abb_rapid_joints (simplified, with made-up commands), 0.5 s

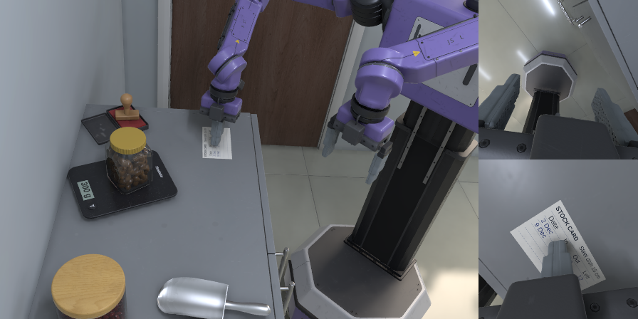R joints 55 83 107 111 57 76 164, 455 -383 20, 16 8 -98, 41 -91 -1, 0. L joints 142 -4 39 87 -3 -73 66, 489 -3 223, 0 0 -100, 0 -100 0, 94. Torso joints 787. Camera 1250 277 884, -60 -44 -67, -66 74 11
T_ROB_R: MoveAbsJ [54.5,82.7,106.6,111.1,57.2,75.7,164.0], v10, fine, tool0;
T_ROB_R: g_MoveTo 0.0;
T_ROB_L: MoveAbsJ [142.2,-3.9,38.7,87.3,-2.7,-72.6,65.5], v10, fine, tool0;
T_ROB_L: g_MoveTo 94.0;
Set_torso [787.1];

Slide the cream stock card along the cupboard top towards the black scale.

T_ROB_R: MoveAbsJ [54.0,82.0,105.9,110.3,56.9,74.2,164.6], v20, fine, tool0;
T_ROB_R: g_MoveTo 0.1;
T_ROB_L: MoveAbsJ [142.1,-4.0,38.7,87.0,-2.6,-72.8,65.6], v10, fine, tool0;
